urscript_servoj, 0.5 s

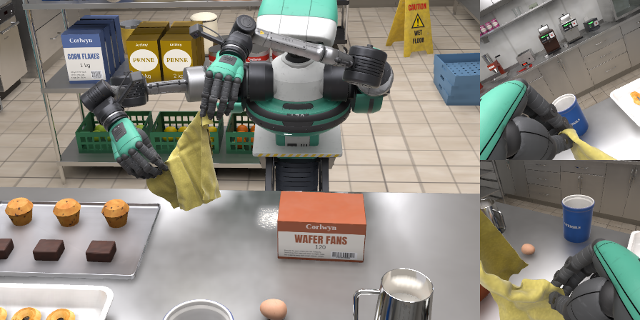R joints 105 69 -75 79 122 -66 10, 580 -309 234, -5 63 -77, 98 18 8, 0, tips 15 43 123, 21 56 125, 4 53 124, -13 51 122, -28 52 109. L joints 125 -6 -77 66 55 -78 76, 571 -198 364, 41 -26 -87, -90 0 -43, 0, tips 15 -39 125, 22 -50 126, 4 -50 126, -13 -47 122, -27 -49 109. Torso joints 218. Camera 1702 -12 872, -87 -9 -48, -8 100 -4
servoj([1.8254, 1.2124, -1.3085, 1.3813, 2.1328, -1.1566, 0.1756]) # right
rq_move(255) # right
set_thumb([0.015, 0.043, 0.123]) # right
set_index([0.021, 0.056, 0.125]) # right
set_middle([0.004, 0.053, 0.124]) # right
set_ring([-0.013, 0.051, 0.122]) # right
set_little([-0.028, 0.052, 0.109]) # right
servoj([2.1889, -0.1045, -1.3382, 1.1455, 0.9545, -1.3550, 1.3302]) # left
rq_move(255) # left
set_thumb([0.015, -0.039, 0.125]) # left
set_index([0.022, -0.050, 0.126]) # left
set_middle([0.004, -0.050, 0.126]) # left
set_ring([-0.013, -0.047, 0.122]) # left
set_little([-0.027, -0.049, 0.109]) # left
set_torso([0.218])

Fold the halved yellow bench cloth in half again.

set_thumb([0.016, 0.049, 0.121]) # right
set_index([0.020, 0.051, 0.123]) # right
set_thumb([0.017, -0.055, 0.120]) # left
set_index([0.021, -0.042, 0.123]) # left
set_middle([0.004, -0.047, 0.124]) # left
set_ring([-0.013, -0.048, 0.122]) # left
